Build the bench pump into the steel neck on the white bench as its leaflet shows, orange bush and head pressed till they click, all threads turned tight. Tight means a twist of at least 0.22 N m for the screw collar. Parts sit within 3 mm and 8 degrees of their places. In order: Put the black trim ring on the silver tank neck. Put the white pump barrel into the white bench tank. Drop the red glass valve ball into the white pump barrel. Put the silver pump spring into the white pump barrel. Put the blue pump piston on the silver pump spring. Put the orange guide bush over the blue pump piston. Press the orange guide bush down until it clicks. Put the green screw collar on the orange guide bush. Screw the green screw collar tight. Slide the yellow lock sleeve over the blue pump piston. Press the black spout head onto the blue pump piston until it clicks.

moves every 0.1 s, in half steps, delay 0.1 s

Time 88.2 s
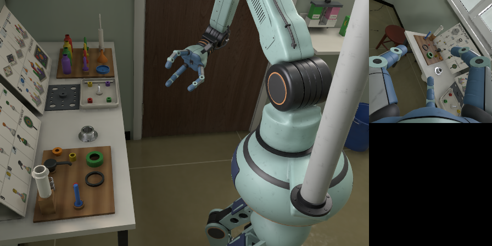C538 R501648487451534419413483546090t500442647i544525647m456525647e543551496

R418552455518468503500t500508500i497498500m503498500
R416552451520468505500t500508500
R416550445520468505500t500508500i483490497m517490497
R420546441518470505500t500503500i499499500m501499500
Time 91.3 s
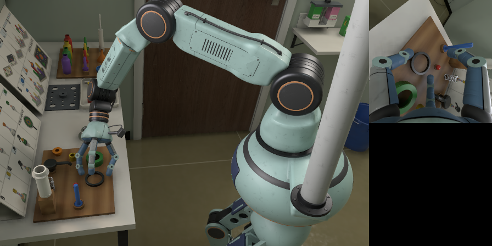C538 R450695424504563422415461464077t500453647i540523647m460523647e492583457

R500508494
R500504498
hold
hold
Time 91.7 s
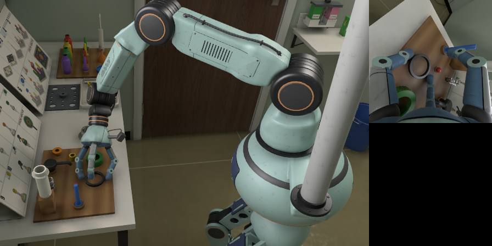C538 R450697423504563422415461464077t500453647i540523647m460523647e492584457

Rt500511500i490495500m510495500
R500502500t500504499i496498499m504498499
Rt500506499i492495499m508495499
R500502500t500506499i492495498m508495498
R500502500
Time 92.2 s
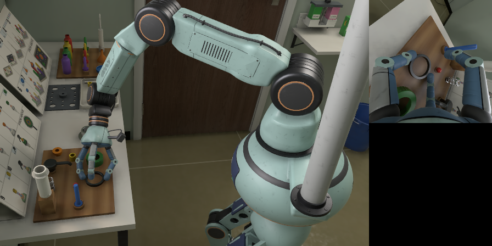C538 R450697423504563422415461464062t500460646i533519646m466520646e492584457

R500502500t500506499i495497499m506496499
Rt500506499i496498500m505495499
Rt500506499m505494499
Rt500506499m505493499
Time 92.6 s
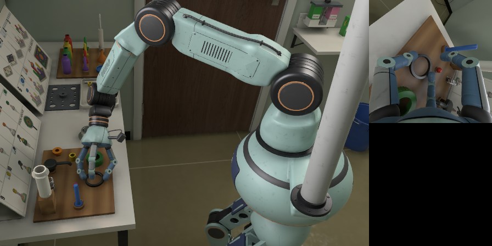C538 R450697423504563422415461464052t500463646i526515645m471520646e492584457

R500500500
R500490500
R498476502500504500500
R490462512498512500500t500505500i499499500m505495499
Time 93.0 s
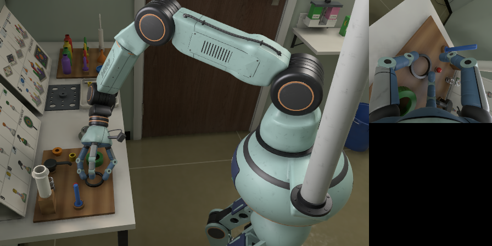C538 R450695423503563422415461465048t500465646i525514645m472518646e492582457

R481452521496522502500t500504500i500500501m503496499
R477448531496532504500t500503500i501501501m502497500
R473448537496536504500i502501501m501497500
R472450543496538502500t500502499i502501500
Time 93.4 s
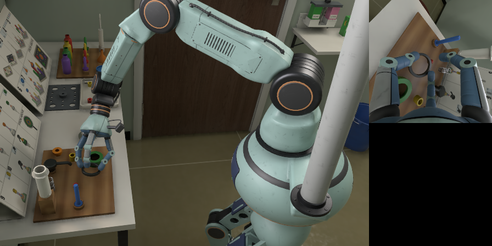C538 R445686428488561422411459482048t500466647i525515646m472518646e497573460

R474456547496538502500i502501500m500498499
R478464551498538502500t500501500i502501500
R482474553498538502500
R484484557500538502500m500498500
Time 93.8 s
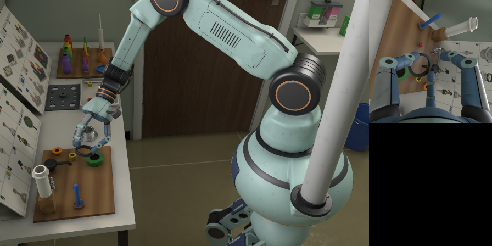C538 R439677439465559427410458509050t500466646i527516646m471518646e502565464

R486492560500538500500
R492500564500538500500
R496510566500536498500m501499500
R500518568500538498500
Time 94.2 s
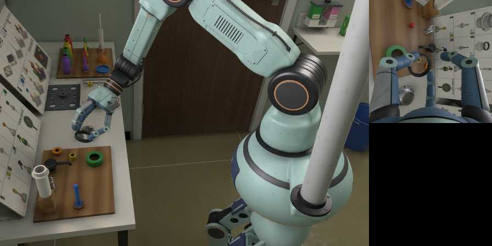C538 R436676453446559440416458534051t500466647i528516646m471517647e505562469

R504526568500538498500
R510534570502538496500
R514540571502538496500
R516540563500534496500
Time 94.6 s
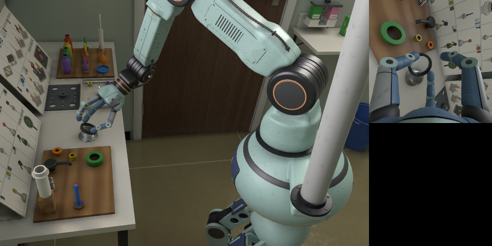C538 R436682469433561457428460556051t500466647i528516646m471517647e507565474

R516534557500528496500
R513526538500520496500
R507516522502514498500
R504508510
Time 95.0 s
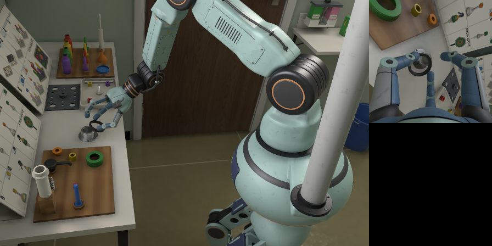C538 R439689480428562470439461569051t500466647i528516646m471517647e508568478

hold
hold
hold
hold
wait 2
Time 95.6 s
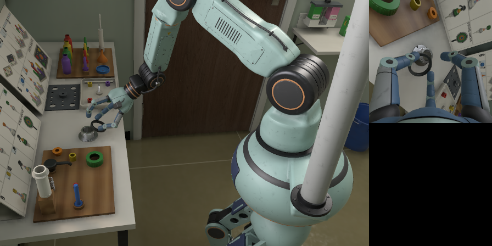C538 R439689481427563472440461570051t500466647i528516646m471517647e508568478

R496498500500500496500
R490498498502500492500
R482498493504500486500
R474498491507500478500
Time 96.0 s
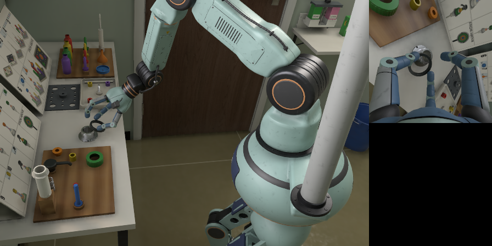C538 R437689480431567473437464569051t500466647i528516646m471517647e507567475

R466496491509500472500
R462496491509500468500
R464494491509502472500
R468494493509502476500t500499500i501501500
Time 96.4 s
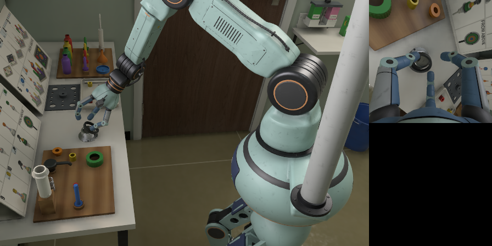C538 R430689478447582478431473567050t500467647i528516646m471517647e504564468

R478498495507500482500t500498500i503502500m498501500
R488500498504500490500
R494500498
hold
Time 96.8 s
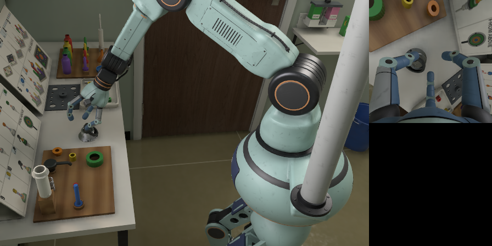C538 R427689477454587481428477566054t500465647i530518646m470518647e502564465

hold
R500490500t500497500i502501500m498501500
R502482500498500504500t500488500i510506500m490506500
R506482500496500510500t500489500
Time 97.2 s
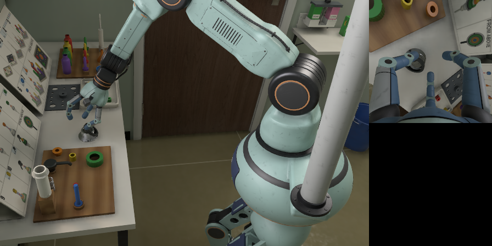C538 R427687477453586480429477566062t500460647i533519646m467519647e503563465

R512488502493498518500
R514496502491498526500
R514504502489498530500
R514508504489498532500
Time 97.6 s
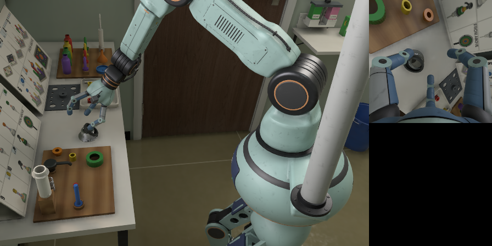C538 R430685477438574474434468567077t500453647i540523646m460524647e505563469

R514508506489498532500
R514508504491498530500
R510506504493498524500
R506504502495500516500
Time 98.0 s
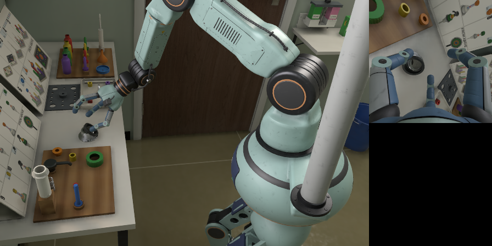C538 R432686478426559469440460569077t500453647i540524646m460524647e506569476

R504502500496500510500
hold
hold
hold
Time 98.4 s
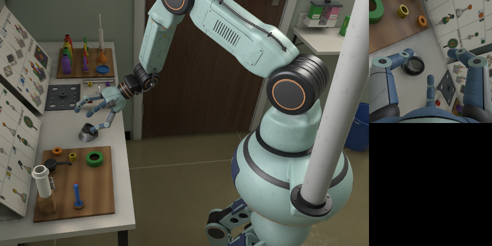C538 R432686478423555468441459570077t500453647i540524646m460524647e506571477

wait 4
R502510500
R502518500500500502500
R500526502
R500528502
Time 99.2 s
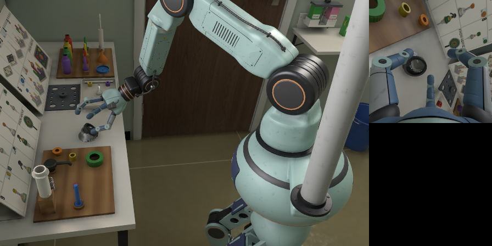C538 R432690478423555468442458570077t500453647i540524646m460524647e506574478

R502526500
R502522500
R500520500
R500516500
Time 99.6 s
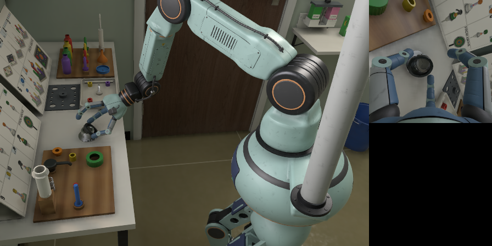C538 R433695478423555468442458570077t500453647i540524646m460524647e505579479

hold
R500502500
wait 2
Rt500506500i495497500m505497500
Rt500502500i498499500m502499500
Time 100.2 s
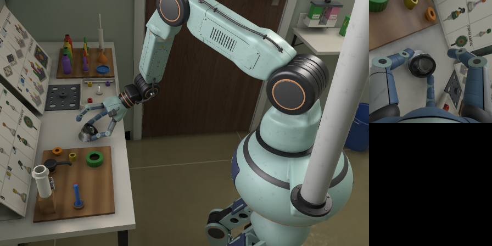C538 R433696478423555468442458570076t500454647i540523646m460523647e504580479

Rt500505499i494496499m506496499
Rt500505500i496498500m504497500
Ri496498501m504497500
Rt500499500i497498501m499500500
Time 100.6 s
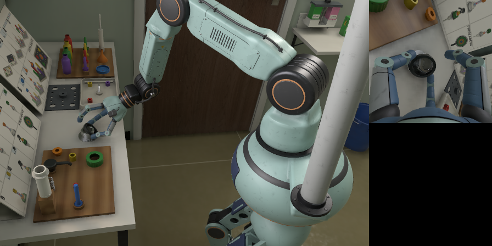C538 R433696478423555468442458570065t500459647i535520646m465521647e504580479

Ri496498500m499500500
Rt500503499i498499499m503498499
Rt500508499i494497499m508495499
Ri495497499
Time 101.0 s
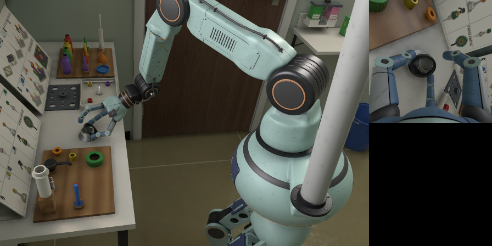C538 R433696478423555468442458570059t500461646i530517646m466521646e504580479

Rm507494499
Rt500506499
R500498500m506493498
R500490500
R500478500
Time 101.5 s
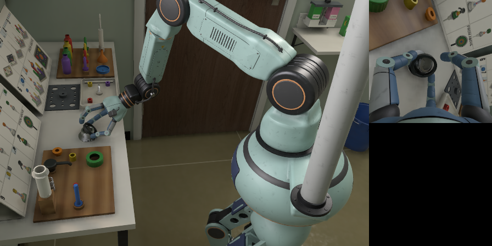C538 R433696478423555468442458570057t500461646i527516645m468521646e504579479

R498462500502500496500m505492499
R496454498504500488500
R494460496507500478500
R490472496511500472500
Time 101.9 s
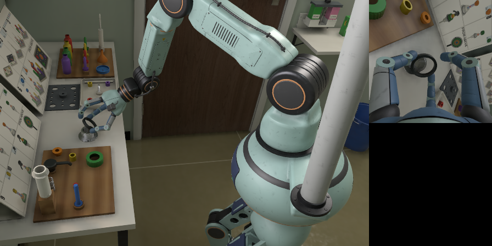C538 R432688478426560470439460569057t500461646i527516645m467521647e506568475

R490486496513500470500
R488494496513502468500
R488498498511502468500
R488498496513502468500
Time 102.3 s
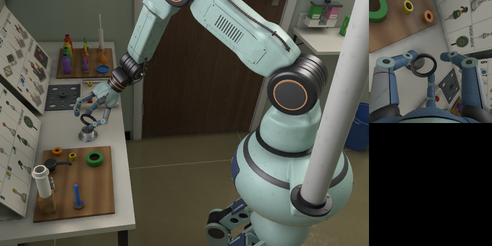C538 R430686477444579477431470566057t500461646i527516645m467521647e505562468

R488500498513502470500m504491498
R488502498511502470500
R488504496511500470500
R488508496511500472500
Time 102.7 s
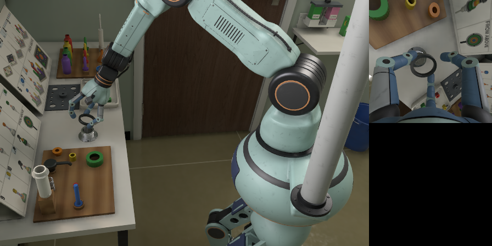C538 R429686477460590484426479564057t500461646i527516645m466520647e502562462

R490518496511502476500
R494526498509502478500
R498528500506502486500
R498524500
